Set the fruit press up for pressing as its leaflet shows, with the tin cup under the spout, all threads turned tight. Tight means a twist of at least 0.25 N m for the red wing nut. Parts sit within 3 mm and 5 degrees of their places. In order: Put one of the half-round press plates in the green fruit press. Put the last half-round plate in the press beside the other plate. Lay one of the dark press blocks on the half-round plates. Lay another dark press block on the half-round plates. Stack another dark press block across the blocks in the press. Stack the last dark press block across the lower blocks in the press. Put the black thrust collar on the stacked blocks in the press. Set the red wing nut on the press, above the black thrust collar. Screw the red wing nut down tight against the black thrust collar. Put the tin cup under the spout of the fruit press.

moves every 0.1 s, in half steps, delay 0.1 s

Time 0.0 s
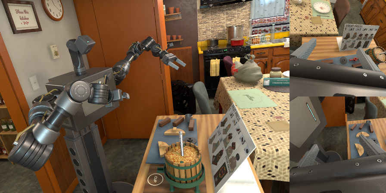C521 R456583471509546588600493493110e399584382 L553580574569554451447491416110e478551662

hold
R500496500 L500496500
R500488500e500488500 L500488500e500488500
R500474500e500474500 L500474500e500474500
R498462501e500462500 L500460500e500462500
R498452501e500454500 L498452501e499454498
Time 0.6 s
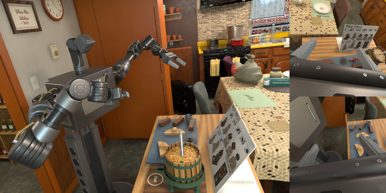C521 R456580471509546589600493493110e400581382 L553577574569554451447491416110e478548662

R500446500e503450501 L498446501e497450499
R500450500e500452500 L500450500e499452498
R500456500e500456500 L500456500e500456500
R499458498e500458500 L499458498e500458500
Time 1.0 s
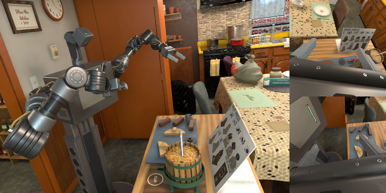C521 R456569471509546588600493493110e400571383 L553567574569554451447491416110e477539662

R499458498e500460500 L499460498e500460500
R498462501e500462500 L500462500e500462500
R500462500e500462500 L500462500e501462502
R500460500e500460500 L500460500e501460502
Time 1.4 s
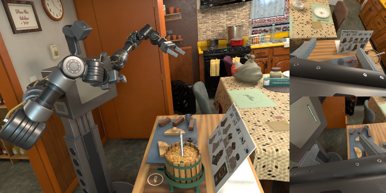C521 R455561471509546588600493493110e400563382 L553558574569554451447491416110e477530662

R500458500e500458500 L500458500e500458500
R500460500e500458500 L500458500e500458500
R500458500e500458500 L500456500e500458500
R500456500e500458500 L498458501e500458500
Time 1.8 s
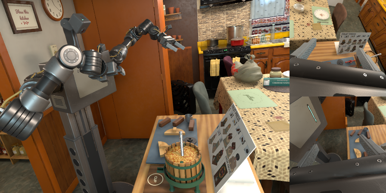C521 R456552471509546588600493494110e400552383 L553549574569554451447491416110e477519662

R498458501e500458500 L497458499e500458500
R498458501e500458500 L500458500e500458500
R500464500e497462499 L500464500e503462501
R500474500e497468499 L500474500e504470503
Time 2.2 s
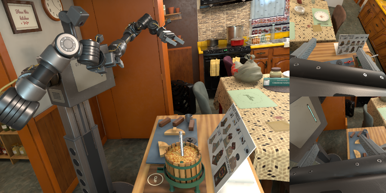C521 R455543471509546588600493493110e400544382 L553540574569554451447491416110e477511662

R500488500
hold
hold
hold
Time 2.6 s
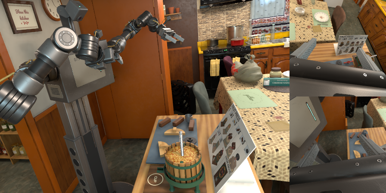C521 R455541471509546588600493493110e399542382 L552538574569554451447491416110e478509662

hold
hold
B501500493
L500498500 B504500479
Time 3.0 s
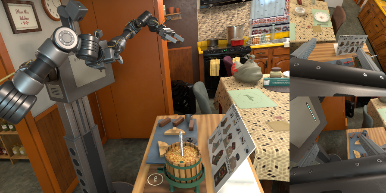C521 R455540470509546588600493493110e399542382 L553538573568554451446491416110e479509662

L501498497 B508500461
R501500493 L503498492 B511499446
R501502488 L502500487 B513499436
B514499434
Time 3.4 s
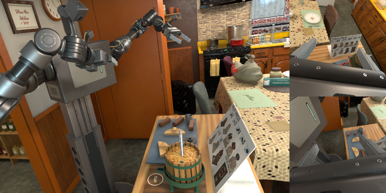C521 R450540461520546587598493481110e386542380 L559538551562554443436491423110e493509651

R496500497 B513499436
B511499443
B509500455
B506500471
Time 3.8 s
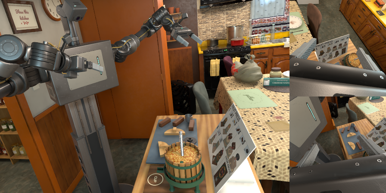C521 R438541446537546581592493462110e357542381 L563538512549554432423492437110e521509621

R502498504 L501500506 B503500487
R505498504 L501500506
R503498505
L500498504
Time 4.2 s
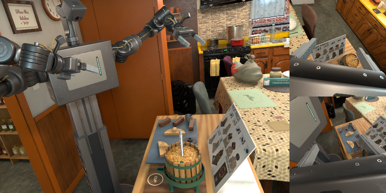C521 R437540445538546580591493460110e354542381 L563538508548554431421492439110e523509617

hold
hold
hold
hold
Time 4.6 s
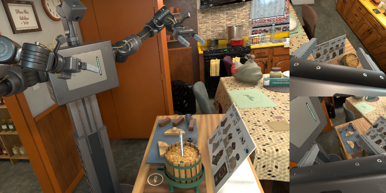C521 R437540445538546580591493460110e354542381 L563537509548554431421491439110e523509618

hold
hold
L494516510501504502460
L486536516503508501460
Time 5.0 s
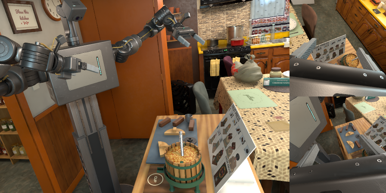C521 R437540445538546580591493460110e354542381 L563538509548554431421491439110e523509618

L478560527505512502460
L474576536508514503460
L470592543509518504467
L467598545512522505500
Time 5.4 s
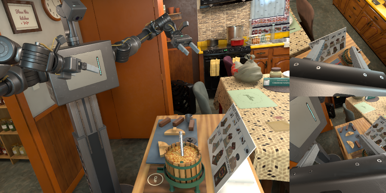C521 R437540445538546580591493460110e354542381 L559551515541557429416493446062e519515624

L467602545512524505500
L466606543514526504500
L469608544514526504500
L470608543515526503500
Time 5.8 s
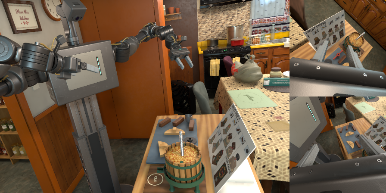C521 R437540445538546580591493460110e354542381 L552572524526564428408494461050e511518631

L470606543515524503500
L470606541514524501500
L470606541514526501500
L471608540513526500500
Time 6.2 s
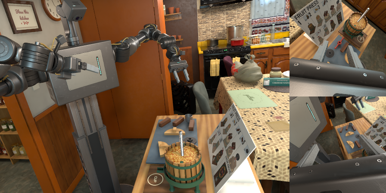C521 R437540445538546580591493460110e354542381 L546594532513572431403496477050e509520632

L472608542513524500500
L474606541512522501500
L475606538511522499500e533528481
L475608538512520498500e536532479
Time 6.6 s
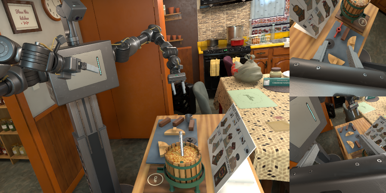C521 R437540445538546580591493460110e354542381 L540619542501578437400497496050e516525629

L474608536512520498500e541534474
L476606535510518497500
L477606534510518497500
L478608536510516497500
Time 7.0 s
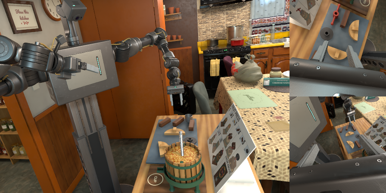C521 R437540445538546580591493460110e354542381 L535638548495582442400499508050e522530624

L478608536508514498500
L479604534508514498500
L482594525505512497500
L485582515504508498500
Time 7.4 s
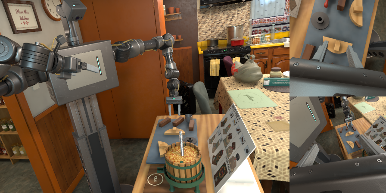C521 R437540445538546580591493460110e354542381 L531662555489585448402499519050e535543611

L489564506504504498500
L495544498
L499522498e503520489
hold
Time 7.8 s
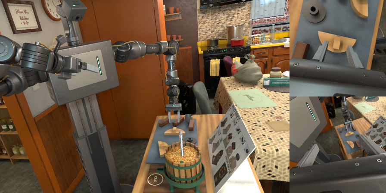C521 R437540445538546580591493460110e354542381 L529672556489586450402500521050e539550604

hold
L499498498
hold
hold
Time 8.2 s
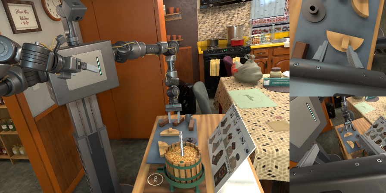C521 R437540445538546580591493460110e354542381 L529673556489586450402500521050e539551605

hold
L488488499
L476478501
L460478501
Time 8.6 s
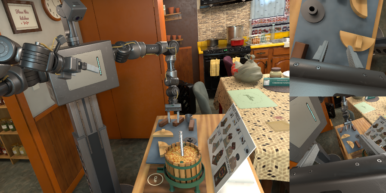C521 R437540445538546580591493460110e354542381 L528671556489586450402500521050e539550605

L453490497
L463506494
L480520492
L493516495
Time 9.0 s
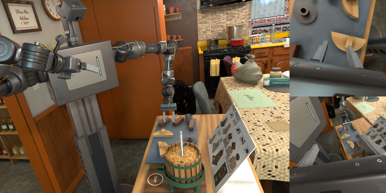C521 R437540445538546580591493460110e354542381 L520671555489586450402500521050e539551605

hold
hold
L498500501
hold
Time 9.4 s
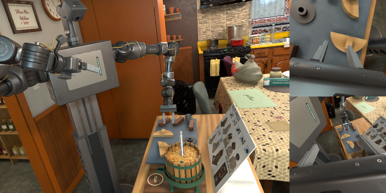C521 R437540445538546580591493460110e354542381 L519672555489586450402500521050e539552605

L494494501
L481484503
L463480503500502500500
L447486503
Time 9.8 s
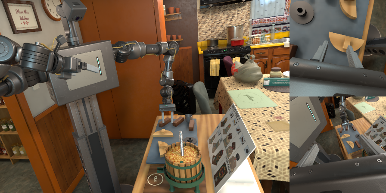C521 R437540445538546580591494460110e354542381 L516669555489586450402500521050e538551606

L453500500
L469516496
L487522493
hold
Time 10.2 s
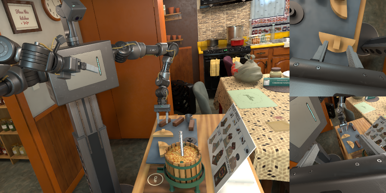C521 R437540445538546580591493460110e354542381 L509671555489586450402500522050e539555604

hold
hold
hold
L497516495
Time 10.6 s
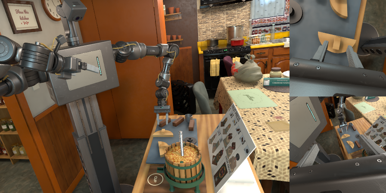C521 R437540445538546580591493460110e354542381 L509672555489586450402500522050e539555604

L496534488e500536487
L496548484e500552478
L497548486500500500483
L497540486
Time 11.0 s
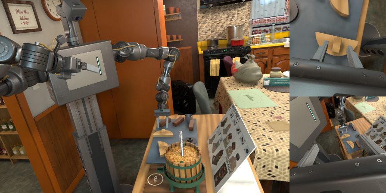C521 R437540445538546580591493460110e354542381 L508680552489586450402500522050e539564600

L498528492
L498514496
hold
L500500500
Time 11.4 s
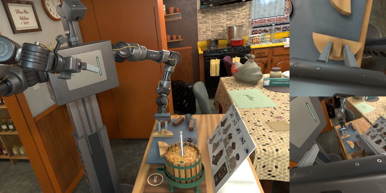C521 R437540445538546580591493460110e354542381 L508684551489586450402500522033e539567597

L500500500500500500467
hold
hold
hold
